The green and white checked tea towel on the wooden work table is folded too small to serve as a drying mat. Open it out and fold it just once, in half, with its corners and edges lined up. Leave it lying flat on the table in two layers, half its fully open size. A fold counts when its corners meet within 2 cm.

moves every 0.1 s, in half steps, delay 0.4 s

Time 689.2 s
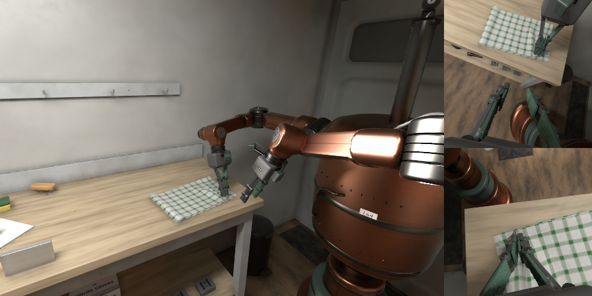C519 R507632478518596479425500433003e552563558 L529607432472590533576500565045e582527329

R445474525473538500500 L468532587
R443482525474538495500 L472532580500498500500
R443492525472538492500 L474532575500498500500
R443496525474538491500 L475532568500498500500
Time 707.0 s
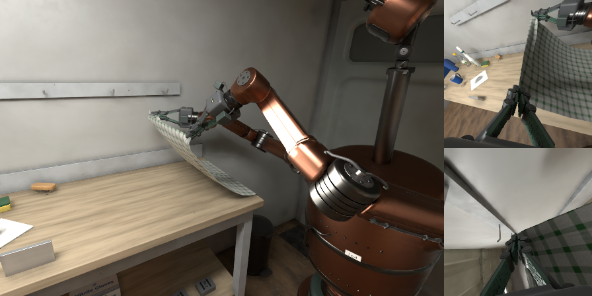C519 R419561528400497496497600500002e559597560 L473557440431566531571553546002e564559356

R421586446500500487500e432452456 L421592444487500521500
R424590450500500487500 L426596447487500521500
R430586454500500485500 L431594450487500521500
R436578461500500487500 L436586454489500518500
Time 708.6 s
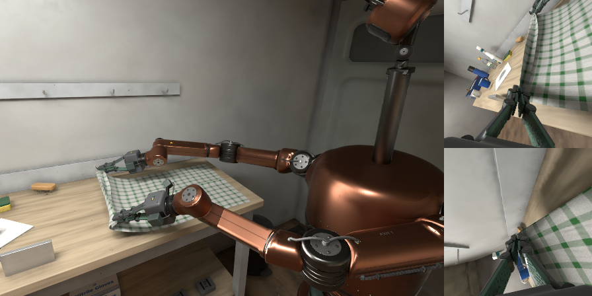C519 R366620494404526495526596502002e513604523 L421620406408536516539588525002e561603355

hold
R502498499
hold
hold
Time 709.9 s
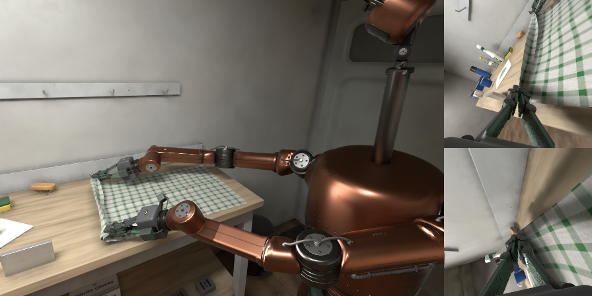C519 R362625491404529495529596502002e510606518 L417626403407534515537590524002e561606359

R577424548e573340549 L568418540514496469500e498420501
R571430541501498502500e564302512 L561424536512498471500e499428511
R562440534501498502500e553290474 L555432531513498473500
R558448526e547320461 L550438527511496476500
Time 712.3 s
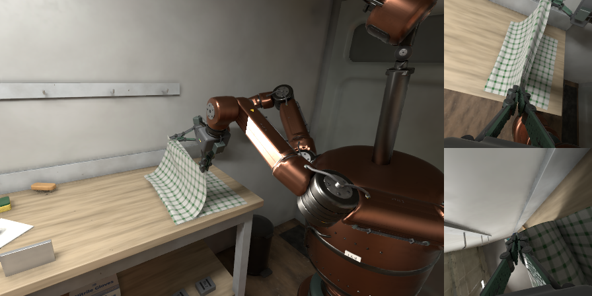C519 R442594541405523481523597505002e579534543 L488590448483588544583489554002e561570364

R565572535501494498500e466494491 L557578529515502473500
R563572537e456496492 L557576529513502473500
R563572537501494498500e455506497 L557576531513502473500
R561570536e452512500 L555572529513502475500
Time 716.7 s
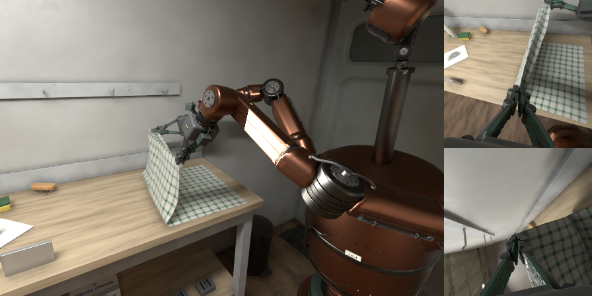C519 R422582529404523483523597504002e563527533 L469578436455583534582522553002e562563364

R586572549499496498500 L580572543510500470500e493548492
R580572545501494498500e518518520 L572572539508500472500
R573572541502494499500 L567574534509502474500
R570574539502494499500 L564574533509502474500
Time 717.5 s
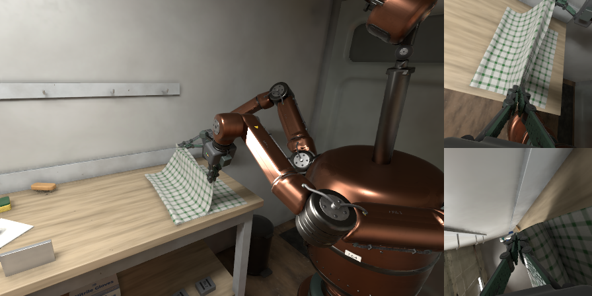C519 R449604545406525477524597506002e575531540 L494601451484588544583488554002e560580360

R555562531500496500500 L552562526507502481500
R545548524e492524515 L540548521506502486500
R527528513e499514511 L526528511503502491500
L514514504
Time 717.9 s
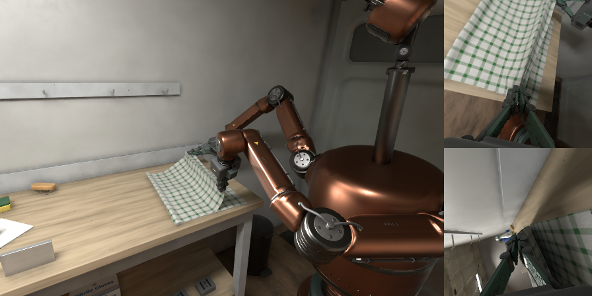C519 R462618552407526474525597507002e574535543 L505616457498587550581472552002e560591359

hold
L501500498499500498500
R502500499
R502500499500500500500
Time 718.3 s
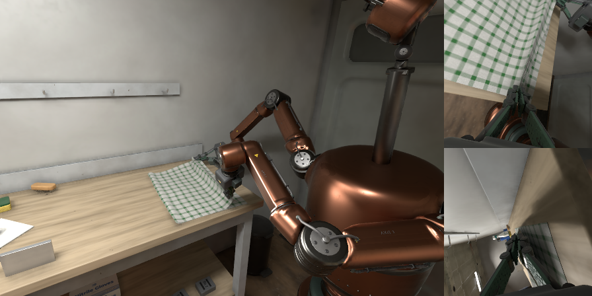C519 R470627557408526472525597507002e572539546 L513625461506585553578463551002e560599359

hold
hold
hold
hold
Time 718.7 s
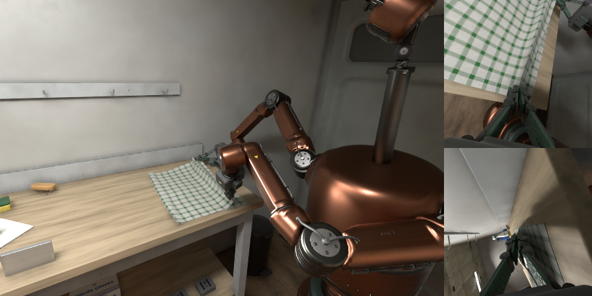C519 R470628557408526472525597508002e572539546 L513625461506584553578462550002e561600359

R507504502 L507506504505500494500
R512510505e489502497 L513514509507500489500
R515516508e480504498 L518522511
R515518508e478504496 L518524511501500498500
R514516506e484506501 L521522513491500513500
R512514505 L522520512483500526500
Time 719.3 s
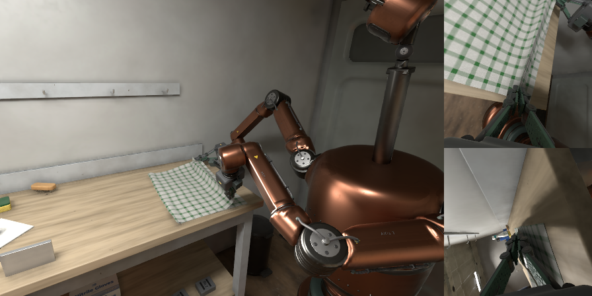C519 R471628557408526472525597508002e572539546 L514626462508584554577461550002e561600359

R507510504 L520518511475500537500
R505508503 L515516508475500537500
L509508503483500526500
L504504501
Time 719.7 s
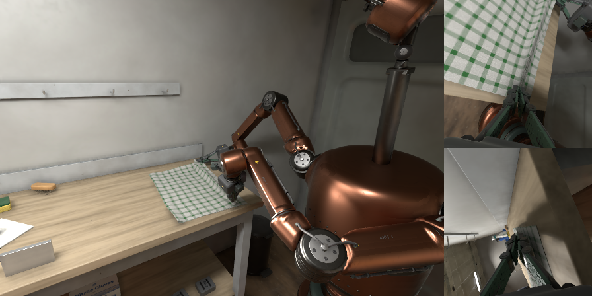C519 R473631558408526472525597507002e568540546 L517630464507584554577461550002e561604359

L501500498497500503500
hold
L502498499
hold
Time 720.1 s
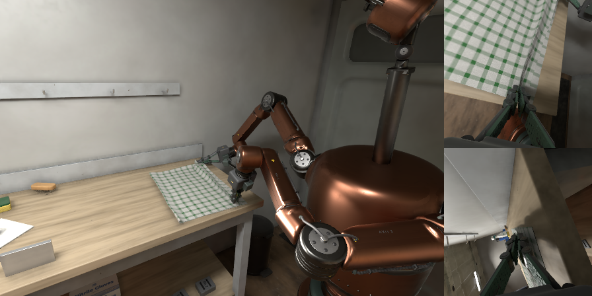C519 R474633559408526472525597507002e567541546 L519633466490590543582483554002e561600359

L502498499499500502500
L502502499493500511500
L504506499485500521500
R500498500 L504508499484500524500
R500496500500500500519 L504508499489500518538
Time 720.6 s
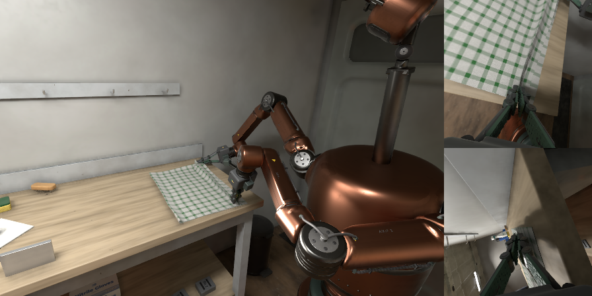C519 R474633559408526472525597507002e567541546 L519633466490590542583484554002e561600359

R502494499 L504506499
R504492501 L509504502497500503500
R509492503 L514502506
R512492507 L517502509
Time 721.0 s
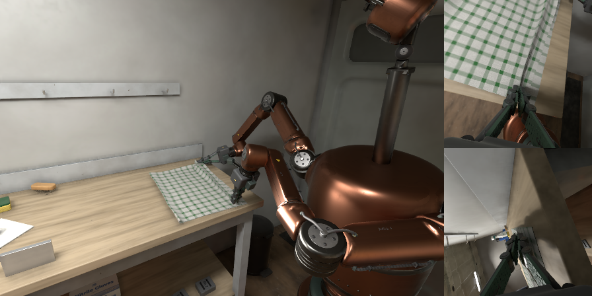C519 R474633559408526472525597507002e567541546 L519633466481591537584495555002e560598360

R515494508 L516504510
R516496510e494496495 L516504510
R513498509e488496493
R510500505e483496493
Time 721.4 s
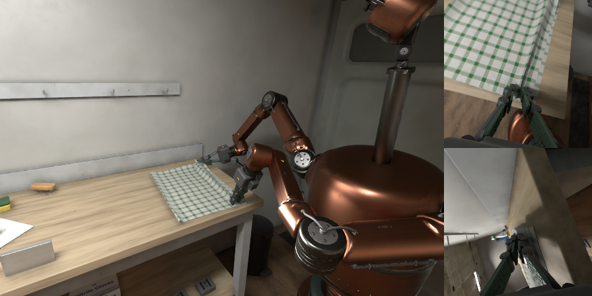C519 R474632559408526472525597507002e568540546 L520633466477591534584500555023e560597360

L502504501
hold
hold
hold
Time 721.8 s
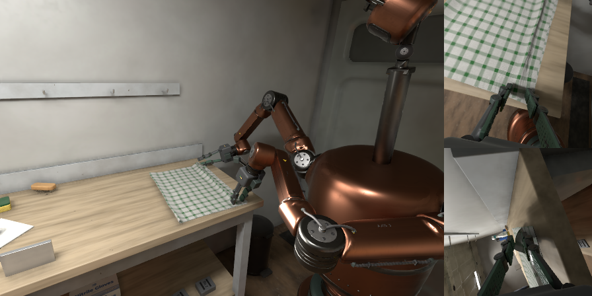C519 R477631561408526472525597507022e568540545 L523633468477591534584501555040e560597361

R516496510 L504488499
R531492520e496494493 L505474496
R544488529e490490488 L505458494
R546480528e490486488 L505448488
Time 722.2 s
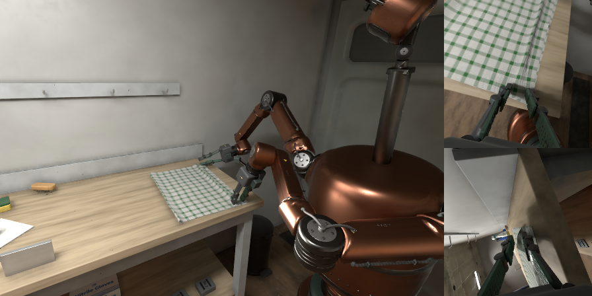C519 R477631561408526472525597507022e566539545 L523633468477591534584501555040e560597361

R542460523e494474479 L506434471
R541438517e495458468 L506420452
R539416511e492446452 L510408436
R535408504e488444445 L508404429
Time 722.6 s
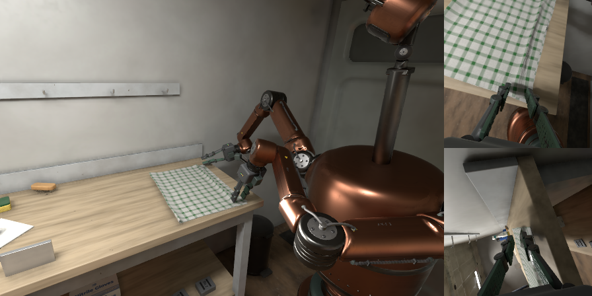C519 R482630564408526472525597508022e566539544 L524629467477591534584500555041e560595361

R526420505e483454449 L509418439
R520438502e479468458 L506438452
R511462501 L504464472
hold
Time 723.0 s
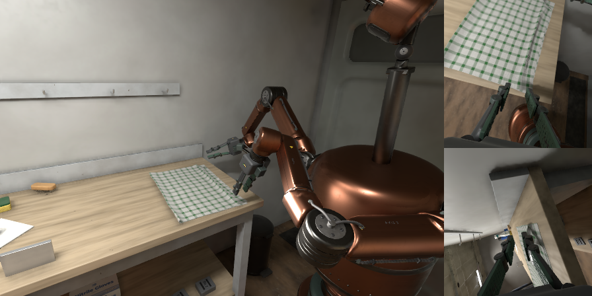C519 R488622567408526472525597508022e565532539 L524618461477591534584500555041e560589357

hold
hold
hold
hold
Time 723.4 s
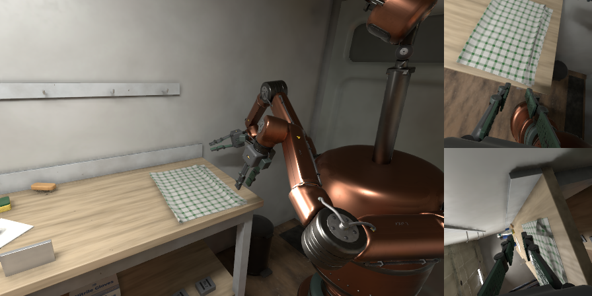C519 R492609568408526472525596508022e562526531 L525605451477591534584500555041e561584350

R492510486501504498478
R481522472503510495500
R466538450502516491500
R458548437502520487500
R451554427502524485500
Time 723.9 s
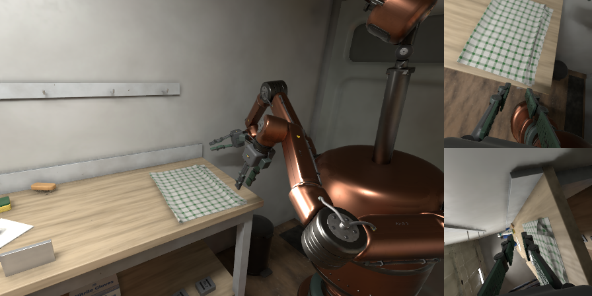C519 R492609568408526472525597507022e562526531 L525605451478591534584500555041e561583350

R450556425502524485500
R450558425502524485500
R454556430502522485500
R459552448502518487500
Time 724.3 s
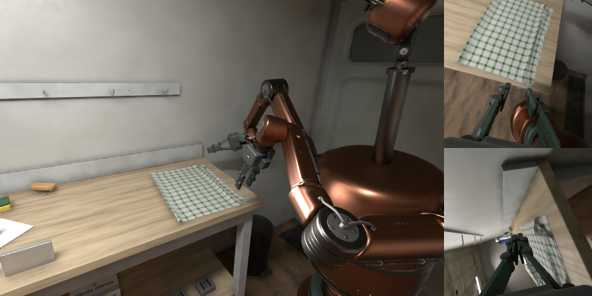C519 R487615561407530479529595506000e562523528 L525605451478591534584500555041e561583350

R467548468501514489500
R475542487502510491500
R481538499500510494500
R491524513
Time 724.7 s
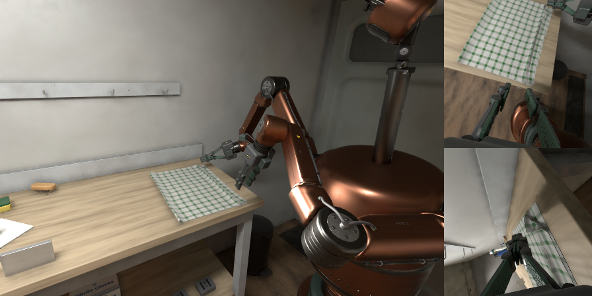C519 R479623550408537491537593503000e561520524 L525605451478591534584500555041e561583350

R503512530
R511502543
R514500548
R514500546
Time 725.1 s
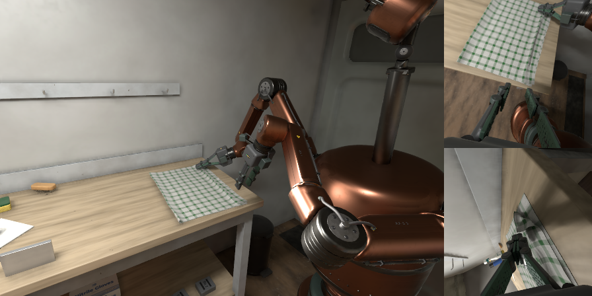C519 R473633545410543500543590500000e558523525 L525605451478591534584500555041e561583350

R516500547
R518498545
R518498547
R520498544
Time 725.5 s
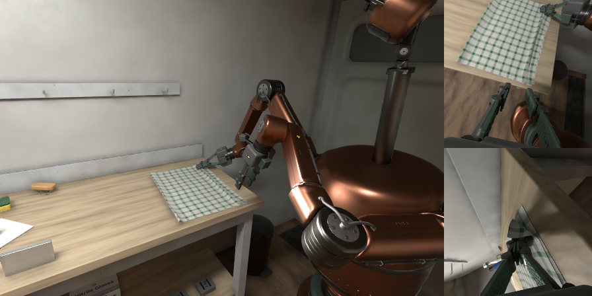C519 R474634551410544501544590499000e557525527 L525605451478591534584500555041e561583350

R519498542
R515498537
R513498529
hold
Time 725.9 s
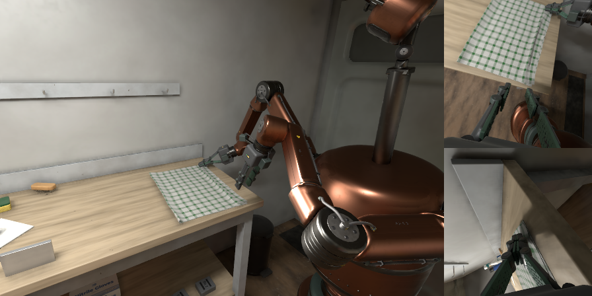C519 R477634559410544501544590499000e556526528 L525605451478591534584500555041e561584350

R504500507
hold
hold
R500502500
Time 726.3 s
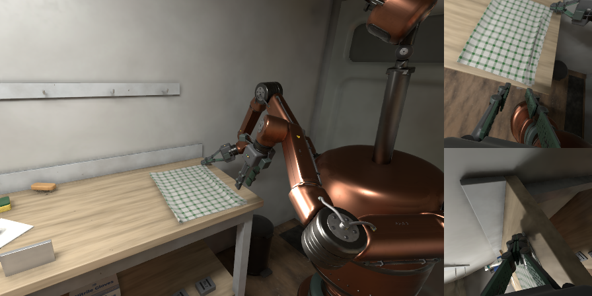C519 R479634565410544501544590499000e555527529 L525605451478591534584500555041e561584350

R502504499
hold
R502498499
R502480499
R506458500501498502540
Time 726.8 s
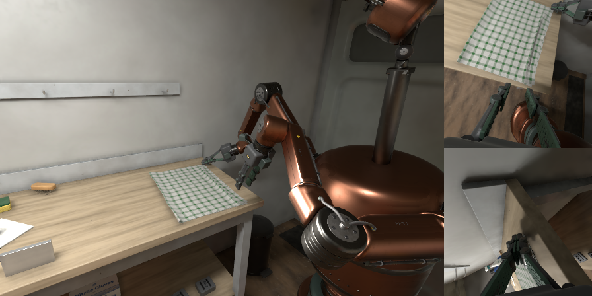C519 R480634567410544502544590499000e555528530 L525605451478591534584500555041e561583350

R519432507500488508540
R537416512500478515540
R556408521499470519540
R566410526498470520536
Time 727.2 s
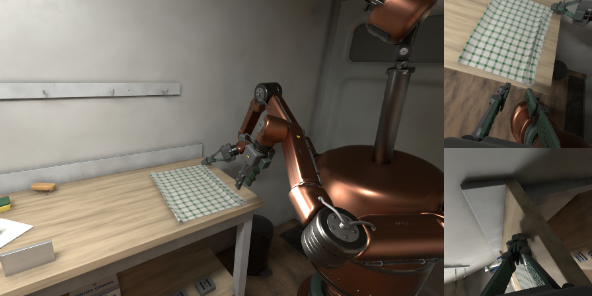C519 R480635567410544502544590499000e555528530 L525605451478591534584500555041e561583350

R561426523498476515500
R549446519498486509500e499502502
R528470510499494504500e491502498
R514486504499498502500
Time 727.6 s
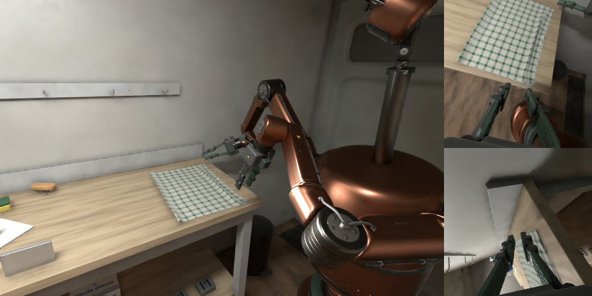C519 R485622568408538493538593503023e559524527 L525605451478591534584500555041e561583350

hold
hold
hold
hold
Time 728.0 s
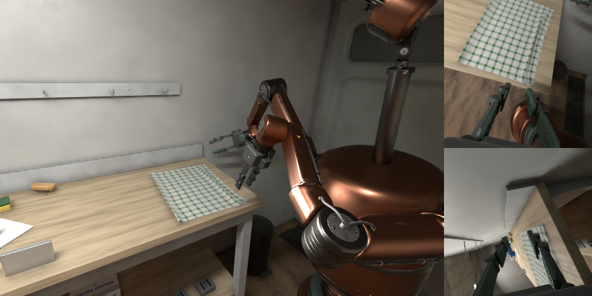C519 R494611572407532482531595506050e560524527 L525605451478591534584500555041e561583350

hold
hold
hold
hold
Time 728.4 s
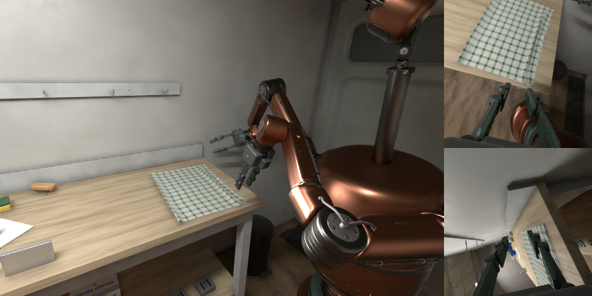C519 R494611572407531482531595506050e559524528 L525605451478591534584500555041e561583350

hold
hold
hold
hold
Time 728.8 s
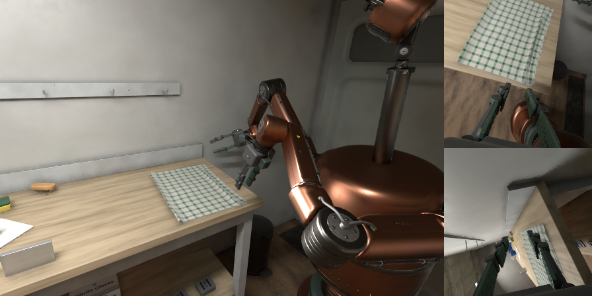C519 R494611572407531482531595506050e559524528 L525605451478591534584500555041e561583350

hold
hold
hold
hold
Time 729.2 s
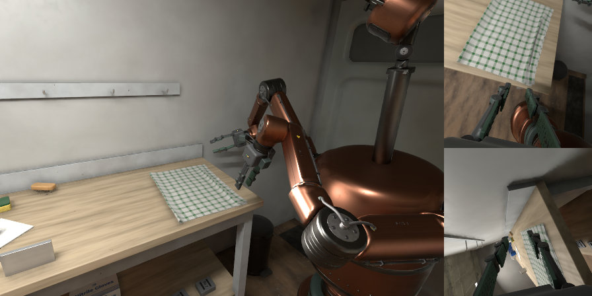C519 R494611572407531482531595506050e559524528 L525605451478591534584500555041e561583350

done
